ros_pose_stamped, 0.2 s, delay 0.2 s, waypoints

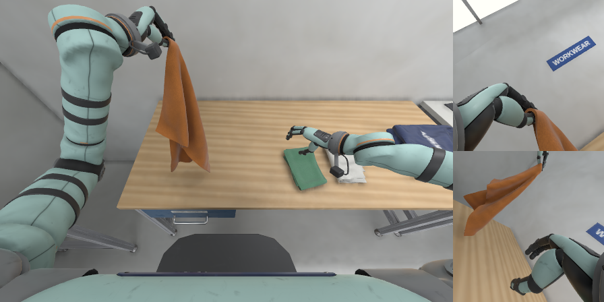R 418 -230 1102, 31 26 -91, 70 58 40, 50, tips 13 8 104, 18 70 105, 3 70 105. L 533 141 1366, 62 -33 -72, -76 -1 -65, 0, tips 13 -31 106, 19 -43 106, 4 -41 106. Base. Head 0 53. Camera 70 -1 1531, 60 0 -80, 0 -100 0
right_pose: {position: {x: 0.4179, y: -0.2296, z: 1.1018}, orientation: {x: 0.416, y: 0.886, z: 0.187, w: 0.087}}
right_gripper: {position: 0.0497}
right_thumb: {thumb_x: 0.0126, thumb_y: 0.0078, thumb_z: 0.1041}
right_index: {index_x: 0.0178, index_y: 0.0700, index_z: 0.1050}
right_middle: {middle_x: 0.0034, middle_y: 0.0703, middle_z: 0.1050}
left_pose: {position: {x: 0.5334, y: 0.1414, z: 1.3660}, orientation: {x: -0.618, y: 0.691, z: -0.352, w: 0.130}}
left_gripper: {position: 0.0000}
left_thumb: {thumb_x: 0.0125, thumb_y: -0.0314, thumb_z: 0.1055}
left_index: {index_x: 0.0188, index_y: -0.0427, index_z: 0.1057}
left_middle: {middle_x: 0.0038, middle_y: -0.0408, middle_z: 0.1058}
base: {forward: 0.0000, left: 0.0000, turn_left: 0.000}
head: {pan: 0.000, tilt: 0.920}

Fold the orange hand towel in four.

right_pose: {position: {x: 0.4193, y: -0.2317, z: 1.1015}, orientation: {x: 0.420, y: 0.884, z: 0.185, w: 0.087}}
right_thumb: {thumb_x: 0.0127, thumb_y: 0.0076, thumb_z: 0.1041}
right_index: {index_x: 0.0177, index_y: 0.0697, index_z: 0.1050}
right_middle: {middle_x: 0.0035, middle_y: 0.0697, middle_z: 0.1050}
left_pose: {position: {x: 0.5348, y: 0.1395, z: 1.3662}, orientation: {x: -0.617, y: 0.691, z: -0.354, w: 0.131}}
left_thumb: {thumb_x: 0.0141, thumb_y: -0.0499, thumb_z: 0.0987}
left_index: {index_x: 0.0161, index_y: -0.0287, index_z: 0.0998}
left_middle: {middle_x: 0.0041, middle_y: -0.0351, middle_z: 0.1028}
base: {forward: 0.0012, left: -0.0005, turn_left: 0.000}
